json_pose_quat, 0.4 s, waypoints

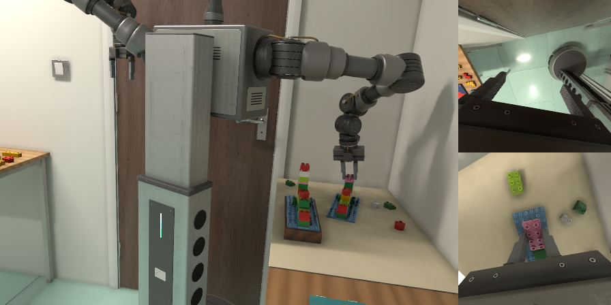R 460 -395 105, 17 -12 -98, 14 -98 15, 31. L 140 545 426, 0 0 -100, 0 -100 0, 110. Base. Camera -896 -687 496, 82 52 -24, 55 -84 6
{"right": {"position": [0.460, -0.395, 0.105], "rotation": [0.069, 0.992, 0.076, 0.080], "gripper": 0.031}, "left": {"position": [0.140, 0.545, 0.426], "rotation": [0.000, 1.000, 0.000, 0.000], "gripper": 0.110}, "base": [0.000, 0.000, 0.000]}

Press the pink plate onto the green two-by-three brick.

{"right": {"position": [0.464, -0.398, 0.103], "rotation": [0.063, 0.992, 0.077, 0.072], "gripper": 0.001}}
